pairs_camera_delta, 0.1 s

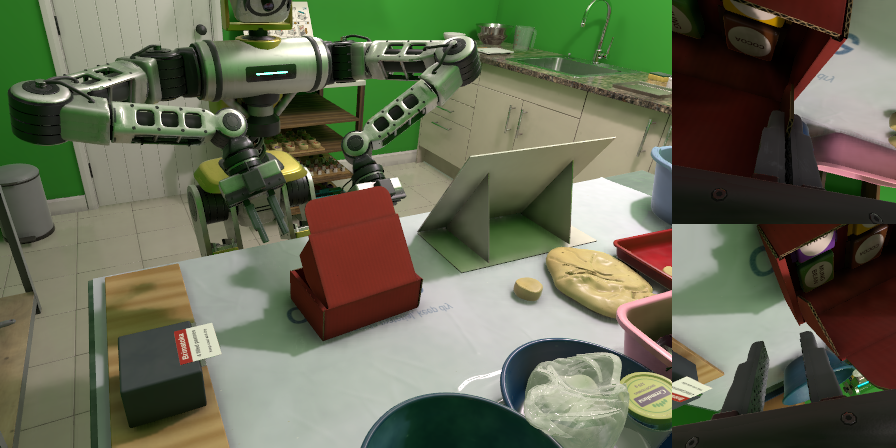R -114 15 874, 41 91 0, 88 -40 26, 28. L 116 29 962, 34 91 -24, 84 -19 51, 2. Base. Camera 606, 3 -88 -48

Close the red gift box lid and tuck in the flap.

R: position x=+2 y=-1 z=-3 rotation rx=+17.7 ry=+2.8 rz=-7.0 grip=+3 | L: position x=+0 y=+0 z=+0 rotation rx=-0.2 ry=-0.1 rz=+0.3 grip=-2 | base forward=+0 left=+0 turn_left=+0.0
